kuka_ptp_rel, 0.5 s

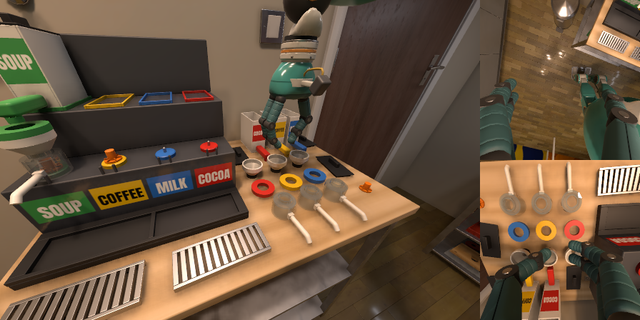R joints 71 90 -69 121 90 -74 -24, 380 -336 139, 0 2 -100, 30 95 2, 26, tips 0 -22 145, 12 21 146, -12 21 146. L joints 91 113 -51 133 -56 99 -42, 265 339 363, 0 0 -100, 0 -100 0, 126, tips 0 75 145, 12 -74 147, -12 -74 147. Torso joints 471. Base. Head -38 31. Camera 179 -55 285, 67 -52 -52, -61 -79 0

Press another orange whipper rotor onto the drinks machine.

R: PTP_REL {A1 -11.74, A2 14.41, A3 -3.71, A4 1.35, A5 -0.13, A6 13.95, A7 -14.00}
